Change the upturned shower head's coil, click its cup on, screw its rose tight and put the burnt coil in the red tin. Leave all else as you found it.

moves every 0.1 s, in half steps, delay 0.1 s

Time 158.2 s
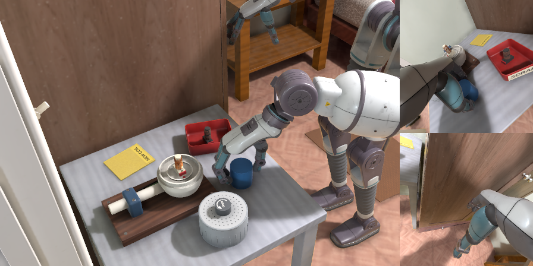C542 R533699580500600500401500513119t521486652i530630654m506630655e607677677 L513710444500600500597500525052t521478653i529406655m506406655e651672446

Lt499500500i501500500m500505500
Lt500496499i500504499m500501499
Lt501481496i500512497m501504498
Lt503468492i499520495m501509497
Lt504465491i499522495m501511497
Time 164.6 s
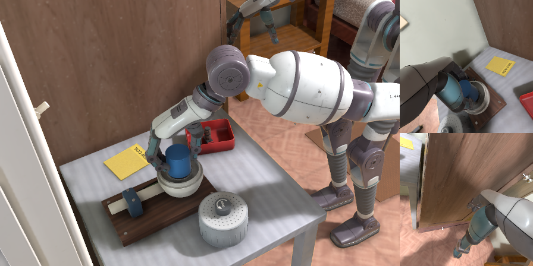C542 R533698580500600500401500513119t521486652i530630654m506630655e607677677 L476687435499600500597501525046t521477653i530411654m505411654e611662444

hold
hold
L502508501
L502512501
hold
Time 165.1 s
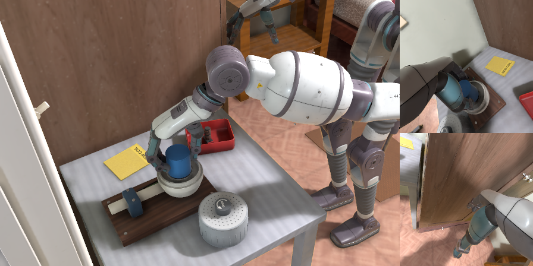C542 R533698580500600500401500513119t521486652i530630654m506630655e607677677 L476688435499600500597501525046t521477653i530411654m505411654e611662444

hold
hold
L502506501
L503510502
L502512501
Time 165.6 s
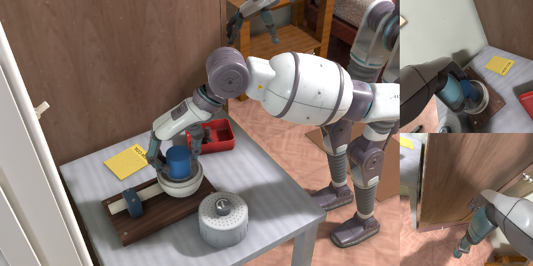C542 R533698580500600500401500513119t521486652i530630654m506630655e607677677 L476689435499600500597501525046t521477653i530410654m505411654e612662444

L502514501
L502514501t504464491m501512496
L503516499
L503520499
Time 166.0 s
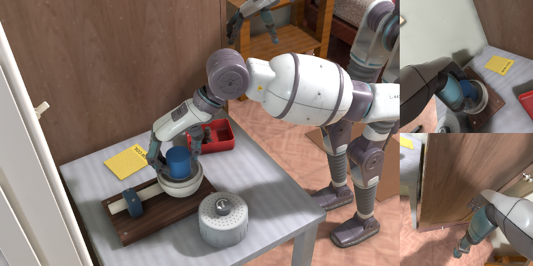C542 R533698580500600500401500513119t521486652i530630654m506630655e607677677 L476690435499600500597501525046t521477653i530410654m505411654e612663445

L503522499
hold
Lt503465491m501511497
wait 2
L501516498
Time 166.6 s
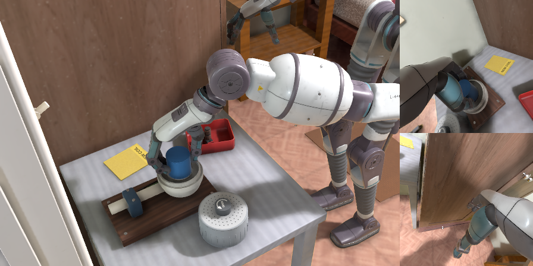C542 R533699580500600500401500513119t521486652i530630654m506630655e607677678 L476690435499600500597501525046t521476653i530410654m506411654e612663445

L501510498
L503504499
L503500499
hold
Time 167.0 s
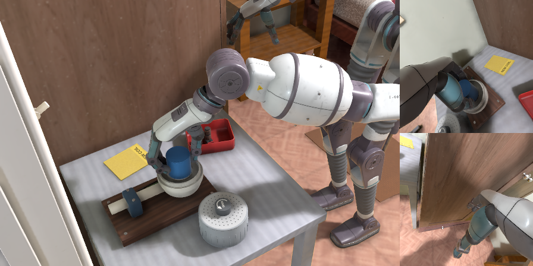C542 R533699580500600500401500513119t521486652i530630654m506630655e607677677 L476689435500600500597500525046t521476653i530410654m506411654e612663444

hold
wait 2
Lt502473494i499518496m500509497
L500504500t501491499i500506499m500503499
Lt500501500i500499500m500499500
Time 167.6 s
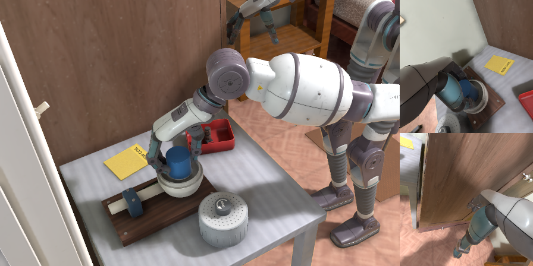C542 R533698580500600500401500513119t521486652i530630654m506630655e607677677 L476689435500600500597500525046t521476653i530409654m505410655e612663445

hold
L503504499i500499500m500499500
Lt500501500m500499500
Lt500503500i500498500m500497500
L500502500t500506500i500493500m500492500
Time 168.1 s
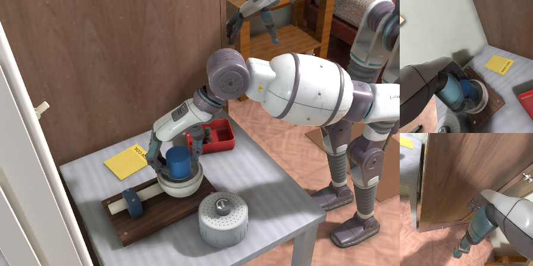C542 R533698580500600500401500513119t521486652i530630654m506630655e607677677 L476690435500600500597500525052t522479653i530407654m505407655e612663445

L500492500t500508500i499488500m501490500
L500476500t500509500i499488500m501489500
L500456500t500509500i500489500m500490500
L505446496501496498500t500510500i500491500m500490500
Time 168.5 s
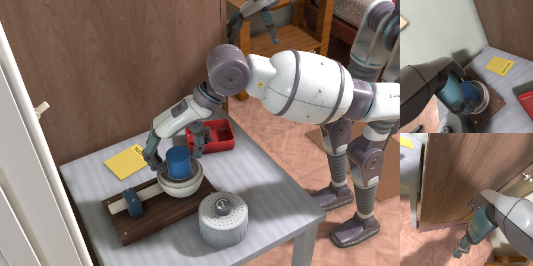C542 R533698580500600500401500513119t521486652i530630654m506630655e607677677 L476684435499600500597501525075t521489653i530393655m506395655e611661443

L523456476501484498500t500511500i500490500m500490500
L541474452500470500500t500511500i500490500m500489500
L556488436500460500500t500511500i500489500m500489500
L564496427500456500500t500511500i500489500m500489500
